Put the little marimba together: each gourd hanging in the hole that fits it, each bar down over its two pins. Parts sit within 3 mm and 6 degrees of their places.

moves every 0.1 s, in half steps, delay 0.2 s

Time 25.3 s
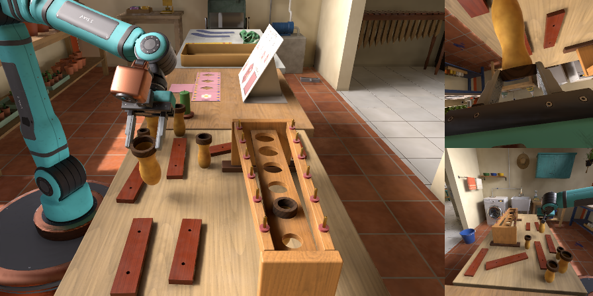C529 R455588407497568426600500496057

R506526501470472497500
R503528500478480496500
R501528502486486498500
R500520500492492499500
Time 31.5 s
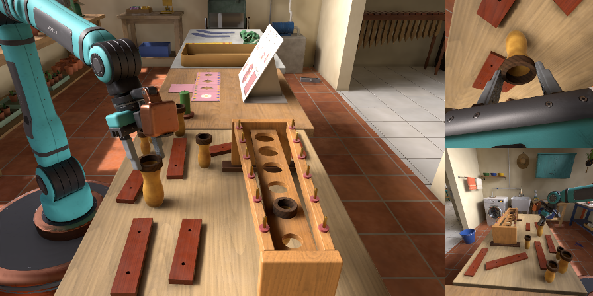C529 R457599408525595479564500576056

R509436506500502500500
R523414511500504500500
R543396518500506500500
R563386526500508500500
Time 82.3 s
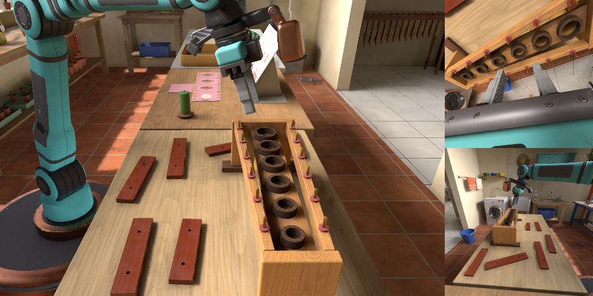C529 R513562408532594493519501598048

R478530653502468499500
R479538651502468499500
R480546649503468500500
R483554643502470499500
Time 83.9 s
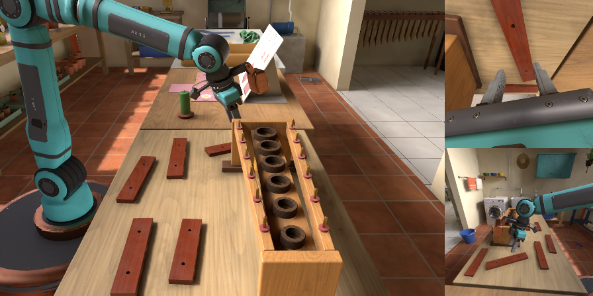C529 R510610479531594513462500593048

hold
hold
hold
hold
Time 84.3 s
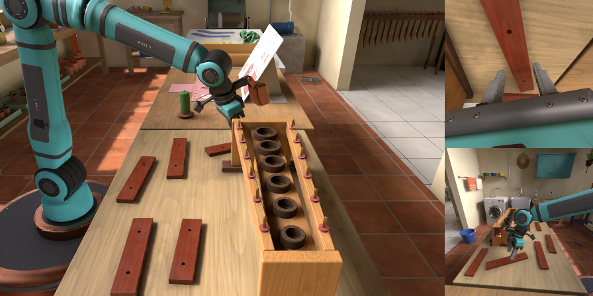C529 R511616480530594513460500592048

hold
hold
R497498500
R499498498
hold
hold
R498498501
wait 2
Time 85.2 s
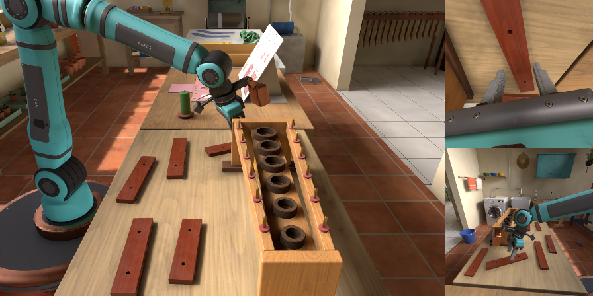C529 R511617480530594513460500592048

R502512503499498498514
R509528506
R513542508
R514544509502500499500
R510538507
R509528506
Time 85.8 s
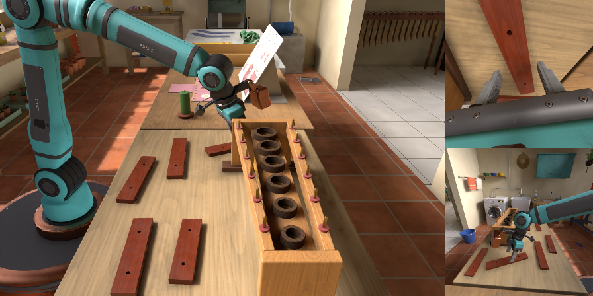C529 R512621481531594513460500591062

R505516504
hold
hold
hold
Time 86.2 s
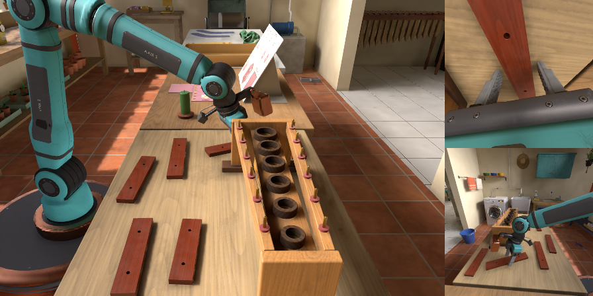C529 R514626482531594514460500592062

R498498501500500500460
R498498501500500500460
R498498501500500500460
R498498501500500500490
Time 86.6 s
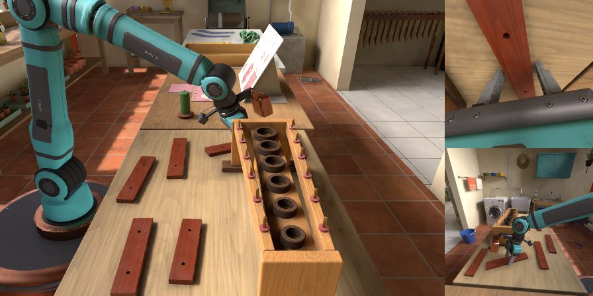C529 R514626482531594514460500592043

R498494501500500500490
R497482500500500500490
R497464500500502500500
R498434497499504498500
R500408493499508498500
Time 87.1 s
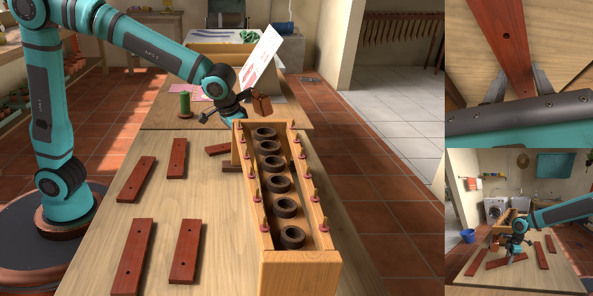C529 R514624482531594514460500592043

R503384480500514500500
R506370468500518500500
R511364450500522500500
R516366437500524500500
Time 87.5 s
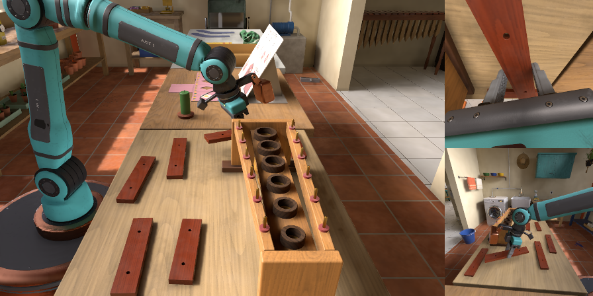C529 R514609479532594512466500594043

R518374420500526500500
R523384406500526500500
R525394392497526500500
R528406383497526500500
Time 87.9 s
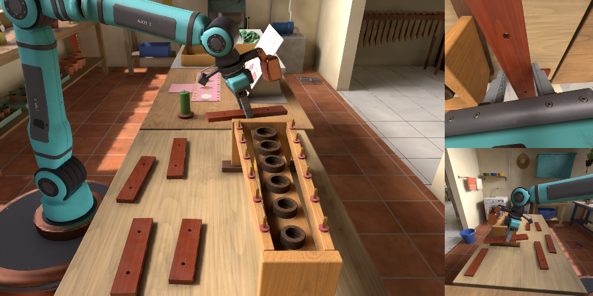C529 R517590468533594508478499598043

R530422374497524500500
R532440370500524500500
R529462377500520500500
R526486390500516500500
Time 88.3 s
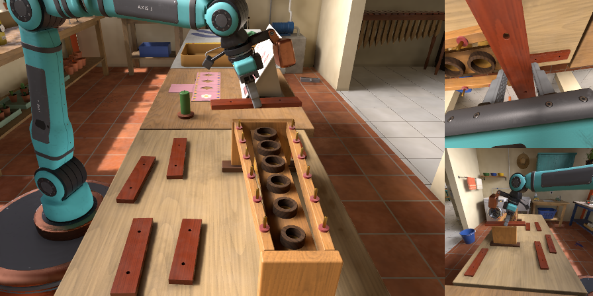C529 R522577450534594503491500600043

R518508423499510498500
R510522456
R501522482
hold
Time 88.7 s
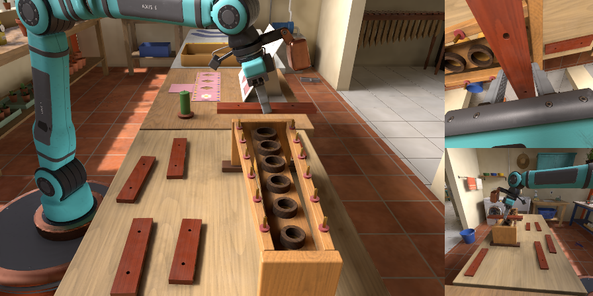C529 R526577435534594501498500600043

hold
hold
hold
hold
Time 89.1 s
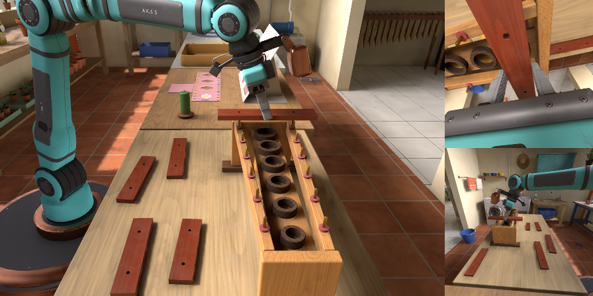C529 R526579434534594501498500600043

hold
R498496504
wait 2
R498500504
R498504504
R500510503
R500514503
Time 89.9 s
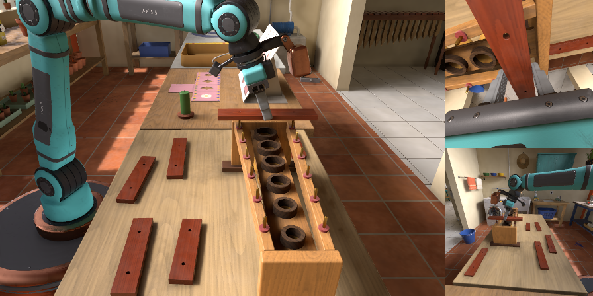C529 R526579435534594501498500600043

R498518501
R497522502
R497524502
R497524502
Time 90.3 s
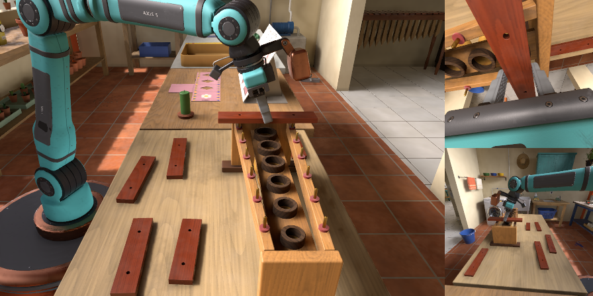C529 R526582435534594500498500600043

R497516502500502500500
hold
hold
hold
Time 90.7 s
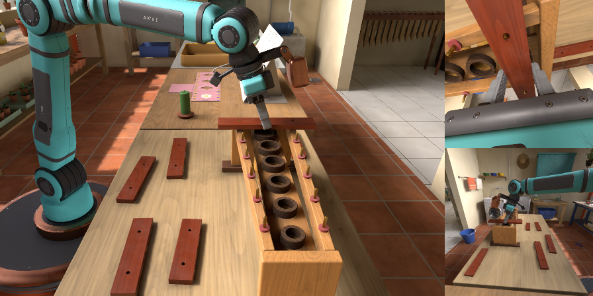C529 R526586435534594500499500600043

R500498503500500500500
hold
R500498503500500500517
hold
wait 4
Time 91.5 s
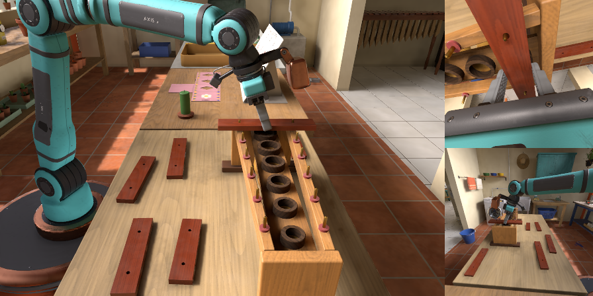C529 R526586435534594500499500600043

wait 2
R496494501
R490476503
R481456504500502500500
R465434510500512500500
